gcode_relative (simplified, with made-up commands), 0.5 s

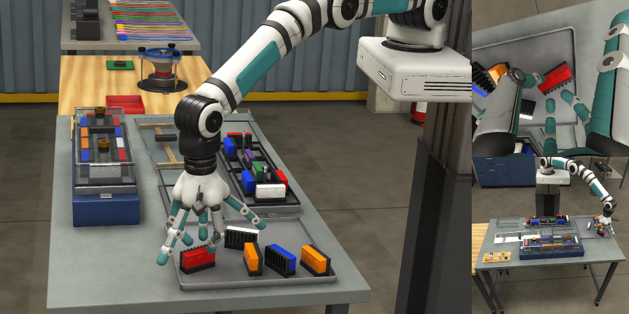R 587 472 910, -6 -4 -100, 50 -87 0, 38, tips 0 -27 146, 111 -36 131, 16 22 147, -16 22 147, -112 -36 129. Base. Camera 696 1819 1583, -11 -93 -35, -99 10 5

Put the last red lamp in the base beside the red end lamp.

G91 G1 X0.0 Y-0.6 Z-13.0 A0.0 B0.0 C0.0 S11.9
M100 (thumb) 0.0 11.5 0.0
M100 (middle) -3.8 -5.8 0.8
M100 (ring) 6.9 -10.4 0.8
